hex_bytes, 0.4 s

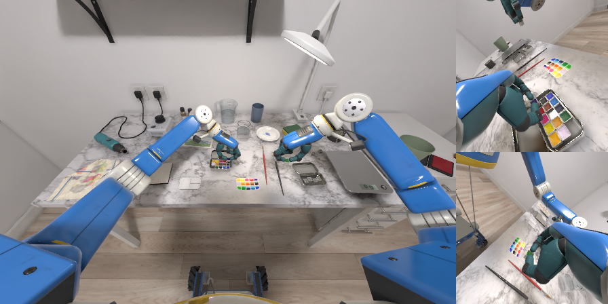R 192 380 336, -9 100 0, -100 -9 0, 4, tips 18 33 107, 18 58 109, 6 45 63. L 4 496 446, 3 99 -16, -100 4 8, 4, tips 19 -33 107, 18 -58 108, 6 -45 63. Base. Head 0 45. Camera 518, 0 71 71, 100 0 0

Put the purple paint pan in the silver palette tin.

800800800800800800FFF8037F580C8008008008008008007FC7FF81C7FC80280DFF0800800800800800800800800800800800800800800
